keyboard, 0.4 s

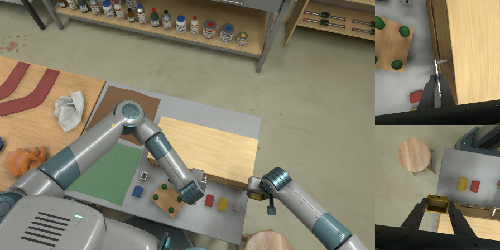R 281 1090 172, -1 100 0, -97 0 25, 55. L 40 1163 243, 9 93 34, 24 -36 90, 12. Base. Camera 1265, 0 92 40, 100 0 0

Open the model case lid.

R> x5 L> d5 r58 w23 i4 l1 x2
